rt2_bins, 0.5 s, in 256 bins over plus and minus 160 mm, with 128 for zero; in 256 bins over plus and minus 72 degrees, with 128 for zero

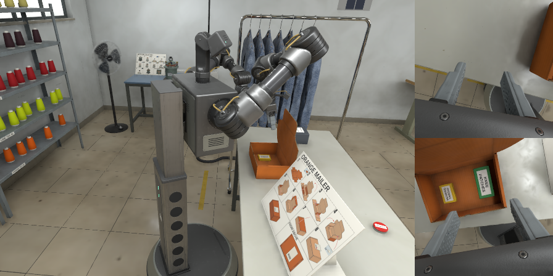R 377 -88 294, 23 -9 -97, -37 -93 -1, 70. L 455 248 150, 24 -10 -97, -38 -92 0, 49. Base. Camera -345 -1034 795, 34 82 -45, 93 -37 2

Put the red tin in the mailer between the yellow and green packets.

0 141 78 159 128 128 128 92 128 128 128 128 128 128 141 128 128 128
